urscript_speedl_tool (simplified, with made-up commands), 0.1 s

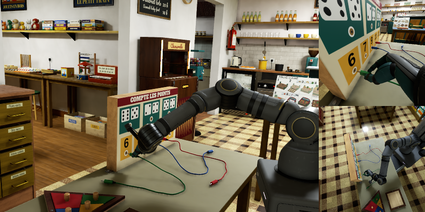R -70 392 1028, -57 72 40, 58 0 82, 1, tips 14 30 105, 14 49 105, 5 38 53. Base. Camera 457, 1 19 98, 100 -4 0

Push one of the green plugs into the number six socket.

speedl(in_tool([0.015, -0.003, 0.017, 0.00, 0.00, 0.00]), a=5)
rq_move(255)
set_thumb([0.000, 0.000, 0.000])
set_index([0.000, 0.000, 0.000])
set_middle([0.000, 0.000, 0.000])
set_base([0.000, 0.000, 0.00])
